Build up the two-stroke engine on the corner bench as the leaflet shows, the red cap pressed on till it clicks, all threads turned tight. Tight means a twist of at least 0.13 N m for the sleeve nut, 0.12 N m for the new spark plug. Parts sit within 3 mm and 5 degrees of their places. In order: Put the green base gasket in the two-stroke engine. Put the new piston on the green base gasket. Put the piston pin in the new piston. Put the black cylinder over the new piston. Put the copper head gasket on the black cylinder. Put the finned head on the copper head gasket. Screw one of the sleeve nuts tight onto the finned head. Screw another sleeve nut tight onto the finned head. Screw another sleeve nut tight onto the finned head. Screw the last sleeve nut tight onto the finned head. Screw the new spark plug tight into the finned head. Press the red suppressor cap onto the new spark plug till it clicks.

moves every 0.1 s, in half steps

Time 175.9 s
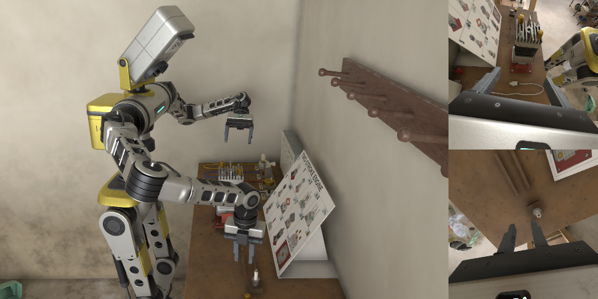C522 R513680475500600500598500480031e452598448 L513642624487564424401500516090e454631683

R510538429500454500500
R508526448500466500500
R506518466500478500500
R505508485
R501502496
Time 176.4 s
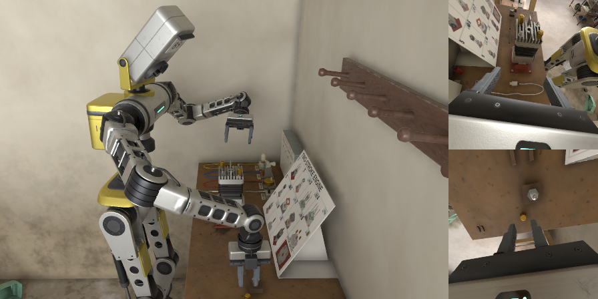C522 R515687462500600500600500508031e452601448 L513642624487564424401500516090e454631683

hold
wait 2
R500520500499498499500
R501540501
R500550503
R500550503
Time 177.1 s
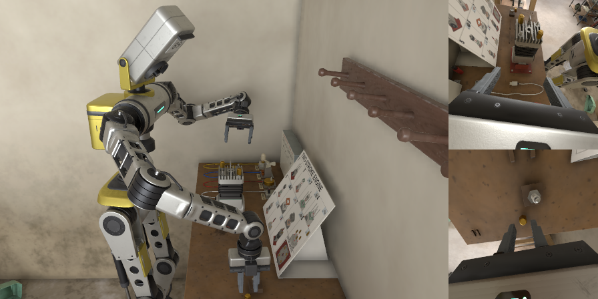C522 R515694462500600500600500508031e453604450 L513642624487564424401500516090e454631683

R500540500
R500528500
R500514500
hold
hold
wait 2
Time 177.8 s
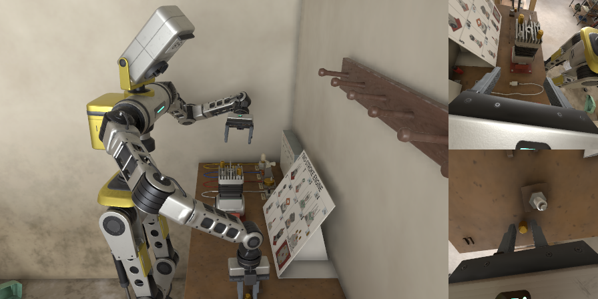C522 R515701462500600500600500508031e455607451 L513642624487564424401500516090e454631683

R500500500500500500469
hold
hold
hold
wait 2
R500488500
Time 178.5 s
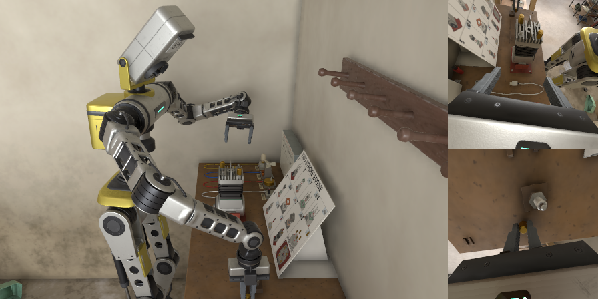C522 R515700462500600500600500508016e455607451 L513642624487564424401500516090e454631683

R500468500
R500442500500492500500e489466486
R500418500500482500500
R500402511501468501500
R499398531501454501500
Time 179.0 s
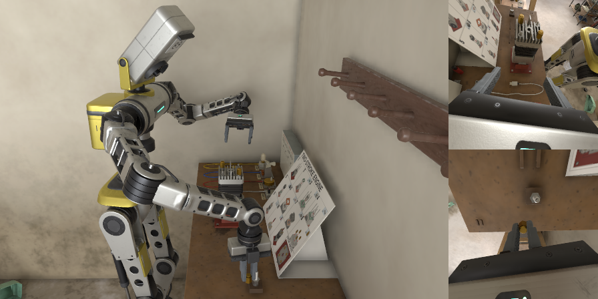C522 R515680464501600500596499526016e451599447 L513642624487564424401500516090e454630683

R500406555500448500500
R499422579499448501500
R498434596500448503500
R498442602501450501500
R500446603500452500500e542476521
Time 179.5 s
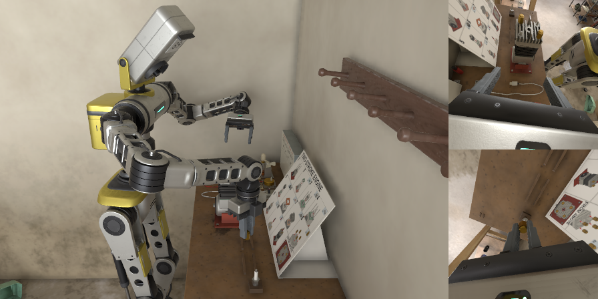C522 R515660488501600500572499569016e454592448 L513642624487564424401499516090e454630683

R498448605500452500500
R498446605501450501500
R498446605501452501500
R498448605500452500500
R500448606500452500500
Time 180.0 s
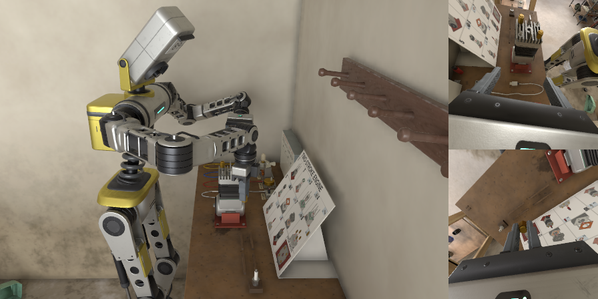C522 R514646517500600500533500594016e468586458 L513642624487564424401500516090e454631683

R498452607501450501500
R499458609501450501500e557474567
R497468612500450500500
R497478615501450499500
R498492616501450499500
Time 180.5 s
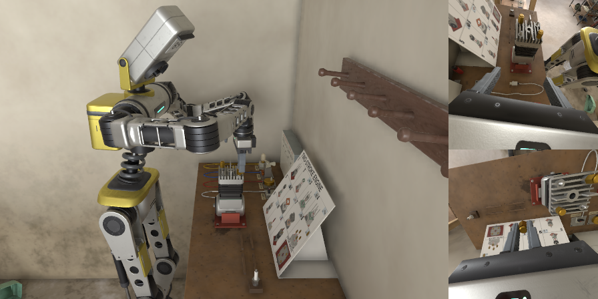C522 R513636547500600500485500599016e484580478 L513642624487564424401500516090e454631683

R499504617500452500500
R498512616500452500500
R498514613501452499500
R500516603501456499500
R498518588503464500500
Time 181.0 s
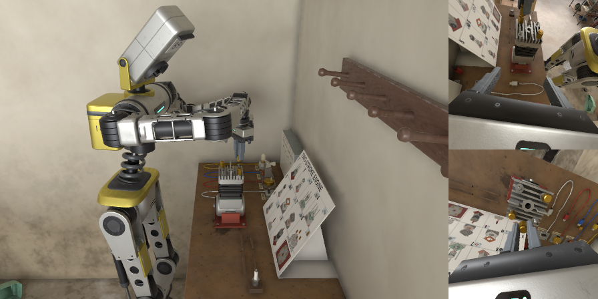C522 R512640578500600500444500583016e493583506 L513642624487564424401500516090e454631683

R499522559501474499500
R499528528500488500500
R500524508
R501512501501500499500
hold
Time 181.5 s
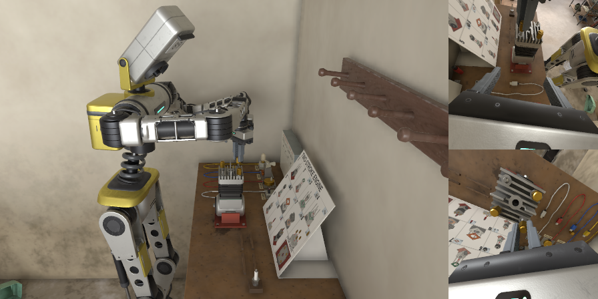C522 R512645584500600501437500578016e493586514 L513642624487564424401500516090e454631683

R500500500500500500500
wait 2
R500500497
R500502497
R501506499
R500510500
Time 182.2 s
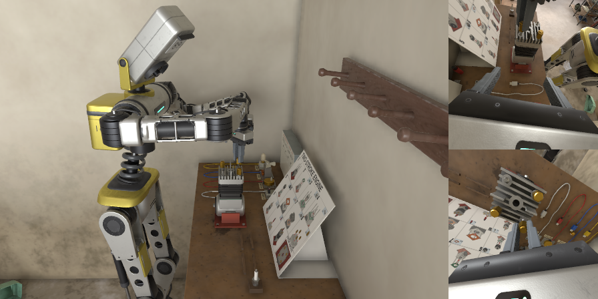C522 R512646584500600501438500578016e493586514 L513642624487564424401500516090e454631683

R500512500
R500510500
R500510500
R500510500
R500508500
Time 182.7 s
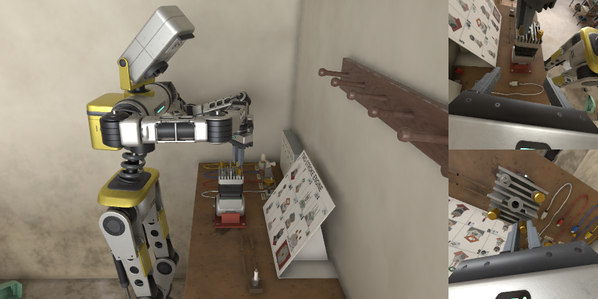C522 R512649584500600501437500578016e493588514 L513642624487564424401500516090e454631683

hold
hold
R500504500500548500500
R501504499500594500500
R501504499500610500500
R501504499500614500500
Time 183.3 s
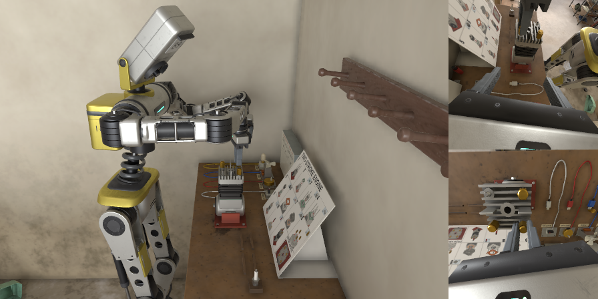C522 R512649584500600501488499599016e493588514 L513642624487564424401500516090e454631683

R501504499500614500500
R501504499500614500500e500488503
R501504496500614500500
R501504496500614500500
R501504496500614500500
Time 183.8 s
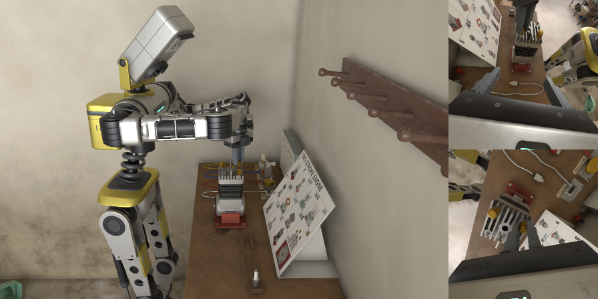C522 R512649584500600500581500559016e493586515 L513642624487564424401500516090e454630683

R501504496500614500500
R500504494500616500500
R499504496499616501500
R499504496499614501500
R499504496499614501500
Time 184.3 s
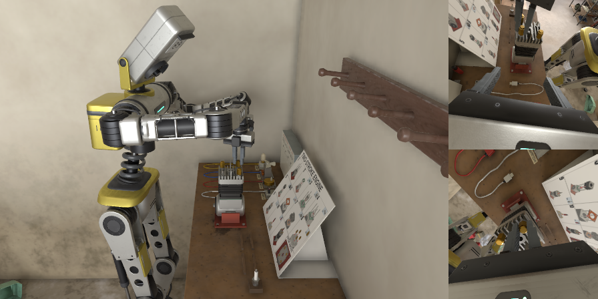C522 R512649584500600500590500457016e493585515 L513642624487564424401500516090e454630683

R499504496499614501500
R497504494499614501500
R496504496499614501500
R497504497499614501500
R497504497499614501500
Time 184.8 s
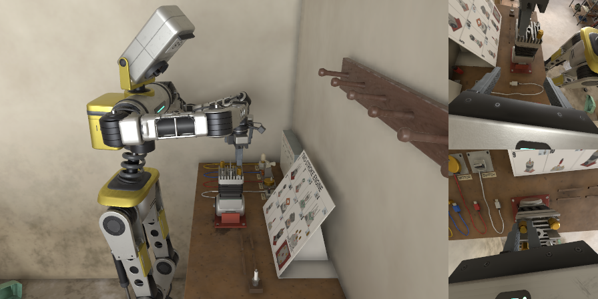C522 R513649584500600500505500400016e493583515 L513642624487564424401500516090e454630683

R496504499500614500500
R496504499500614500500
R496504499501612501500
R496504499501612501500
R497504500500606503500
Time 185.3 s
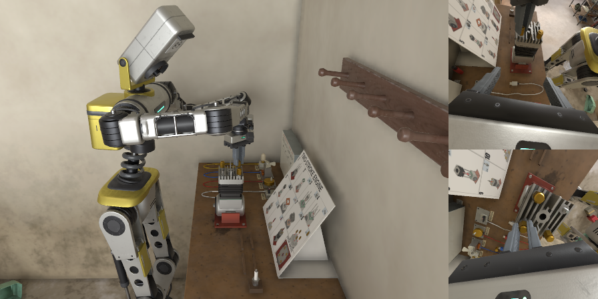C522 R512649584500600500415501447016e493582515 L513642624487564424401500516090e454630683

R497504500499568501500
hold
hold
hold
R500500500500500500500
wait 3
R500500500500500500510
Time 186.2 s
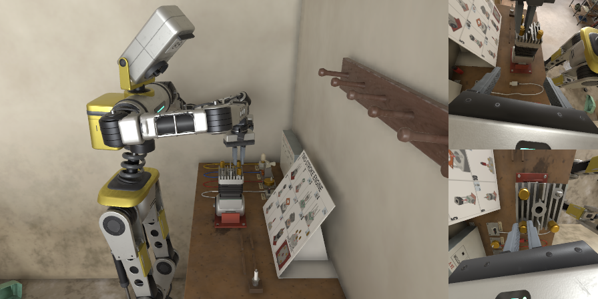C522 R512649584500600500403500474016e493581515 L513642624487564424401500516090e454630683

R500500500500500500509
hold
hold
R500500500500482500500
R500502500500436500500
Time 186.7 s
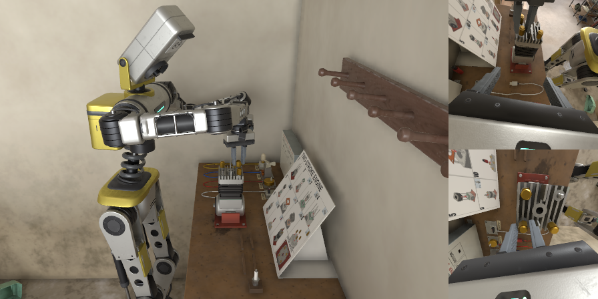C522 R512649584500600500407500462025e493581515 L513642624487564424401500516090e454630683

R497504500499398501500
R497502500499384501500
R500500500501382501500
R500500500501382501500
R500502500500382500500
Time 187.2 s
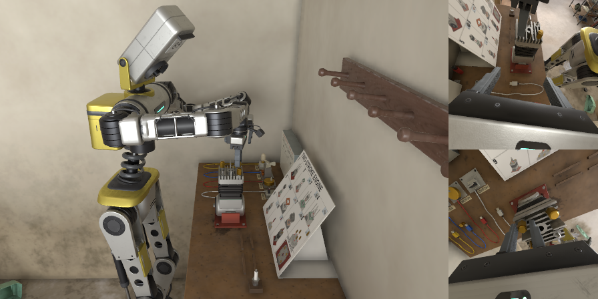C522 R512649584499600500491500400025e493584515 L513642624487564424401500516090e454630683

R501500501500382500500
R501500501500382500500
R500500500500382500500
R499500499500382500500
R500500500500382500500
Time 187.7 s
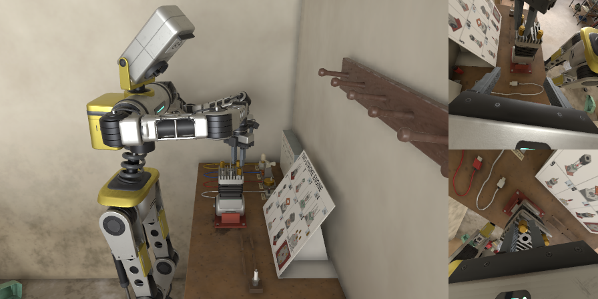C522 R512649584500600499586500449025e493585515 L513642624487564424401500516090e454630683

R500500500500382500500
R500500500500382500500
R500500500500382500500
R500500500500382500500
R500500500500382500500
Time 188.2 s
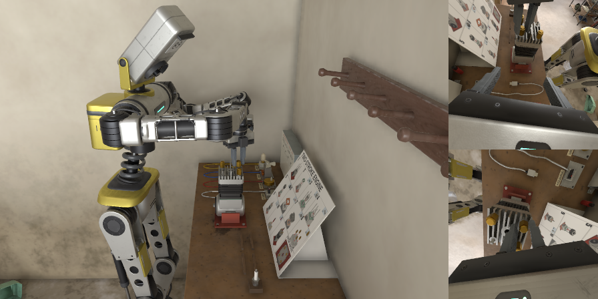C522 R512649584501600500583499555025e493586514 L513642624487564424401500516090e454630683

R500500500500382500500
R500500500499396501500
R500500500499426501500
R499500501500456500500
R500502500500480500500
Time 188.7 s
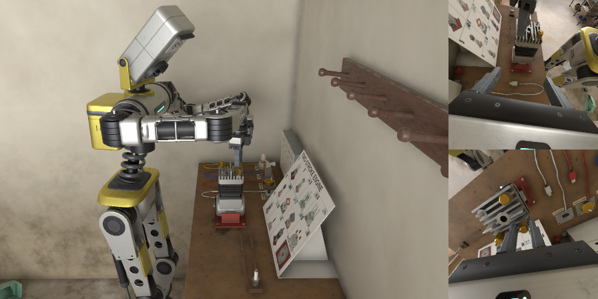C522 R512649584501600500526500596025e493587514 L513642624487564424401500516090e454630683

R500502500500496500475
R500500500
R500500500500500500500
hold
R500500497500518500500
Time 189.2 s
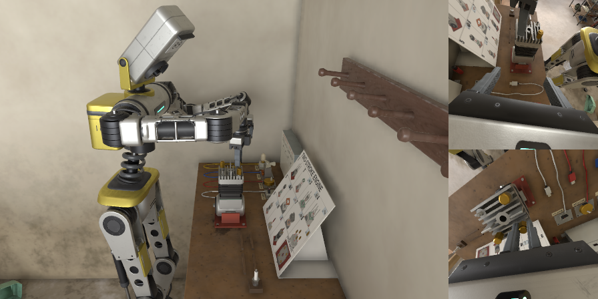C522 R512650584501600500527499596016e493587514 L513642624487564424401500516090e454630683

R500500497500560500500
R500500497500596500500
R500500497500610500500
R500500497500612500500
R500500497500612500500
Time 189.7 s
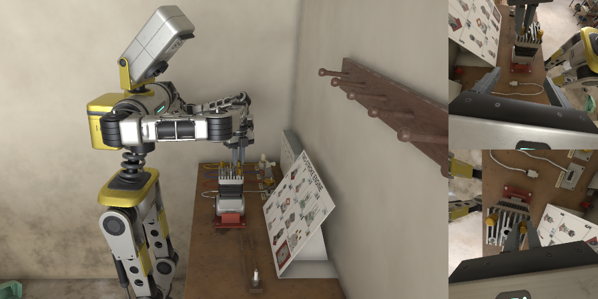C522 R512650584501600500593500538016e493587515 L513642624487564424401500516090e454630683

R500500497500614500500
R500500497500614500500
R500500497500612500500
R500500497500612500500
R499500499500612500500e499486499
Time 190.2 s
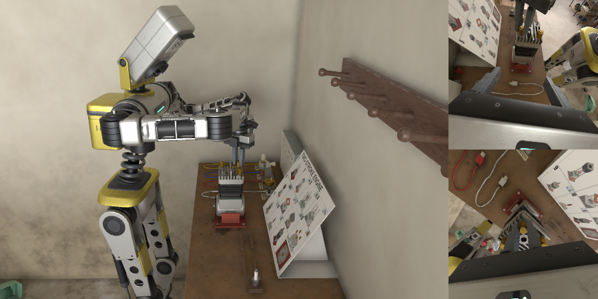C522 R512650584500600500579500438016e493586515 L513642624487564424401500516090e454630683

R499500499500612500500
R499500499500614500500
R497500497500614500500
R499500499500612500500
R499500499500612500500
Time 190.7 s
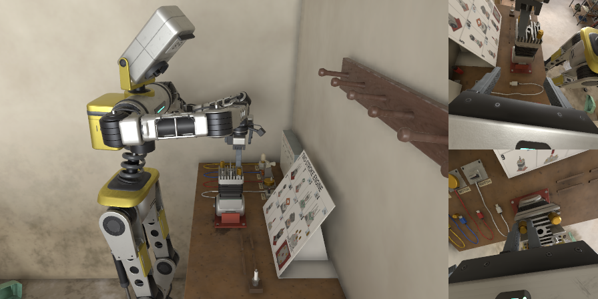C522 R512650584500600500485500401016e493584515 L513642624487564424401500516090e454631683

R499500499500612500500
R499500499500612500500
R499500499500612500500
R499500499500610500500
R499500499500594500500
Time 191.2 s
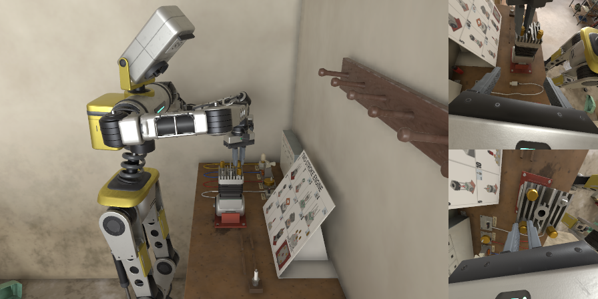C522 R512650584500600501407500463016e493582515 L513642624487564424401500516090e454631683

R499500499500552500500
hold
hold
R499500499500500500510
R499500499500500500509
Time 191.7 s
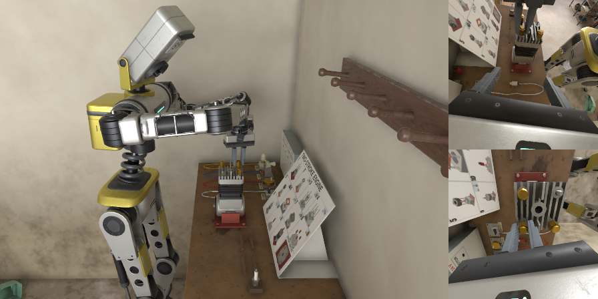C522 R512650584500600501403500476026e493581515 L513642624487564424401500516090e454631683

hold
hold
R500500500500496500500
R500498500500460500500
R500498500500412500500
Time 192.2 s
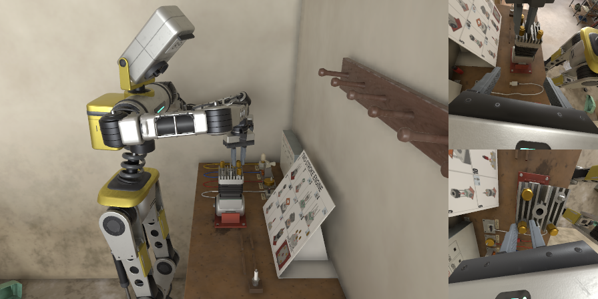C522 R512650584500600501410500455025e493582515 L513642624487564424401500516090e454631683

R500500500499388499500
R500502500499384499500
R500500500500382500500
R500500500500382500500
R500500500500382500500
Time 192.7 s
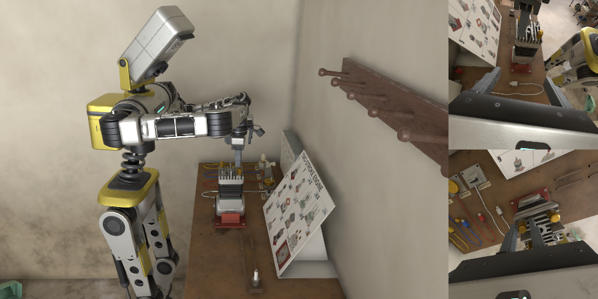C522 R512650584500600500500500400025e493584515 L513642624487564424401500516090e454631683

R500500500499382501500
R501500501500382500500
R501500501500382500500
R500500500500382500500
R500500500500382500500
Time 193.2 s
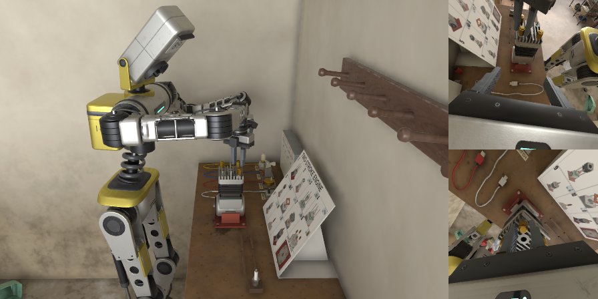C522 R512650584500600500590500457025e493585515 L513642624487564424401500516090e454631683

R500500500500382500500
R500500500500382500500
R500500500500382500500
R500500500500382500500
R500500500500382500500
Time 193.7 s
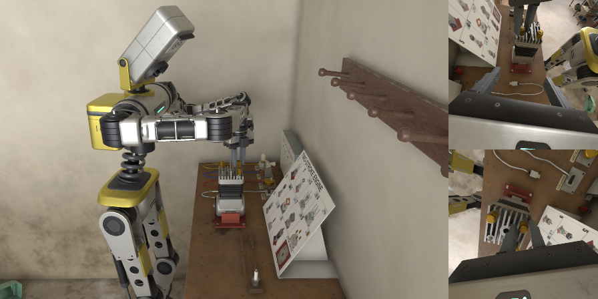C522 R512650584501600500578499563025e493587514 L513642624487564424401500516090e454631683

R500500500499384501500
R500500500499408501500
R500500500500440500500
R500500500500470500500
R500500500500490500475
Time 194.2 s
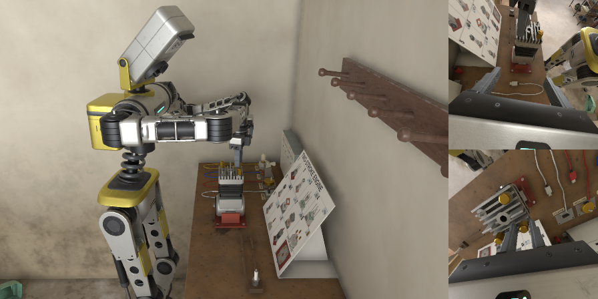C522 R512650584500600500527500596025e493587514 L513642624487564424401500516090e454631683

hold
hold
hold
R499500499500504500500
R499500499500538500500
R499502499500582500500
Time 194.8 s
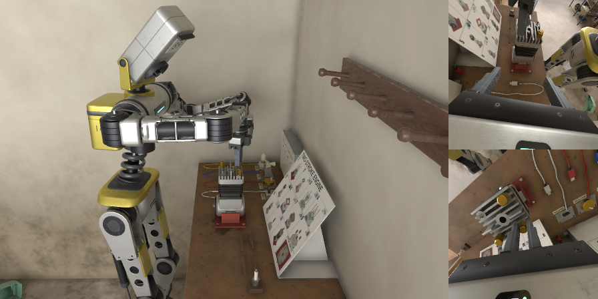C522 R512650584500600500538500592016e493587514 L513642624487564424401500516090e454631683

R499502499500606500500
R499502499500612500500
R499502499500612500500
R499502499500612500500
R499502499500612500500
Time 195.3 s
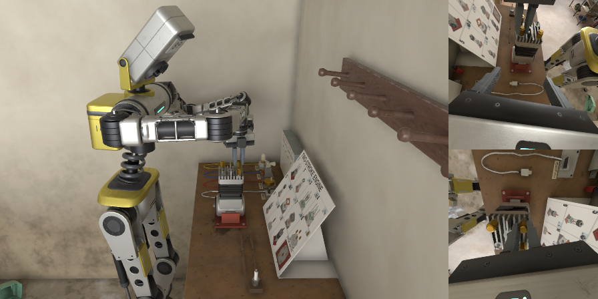C522 R512650584500600500599500516016e493587515 L513642624487564424401500516090e454631683

R499502499500610500500
R499502499500610500500
R499502499500612500500
R499502499500612500500
R499502499500612500500
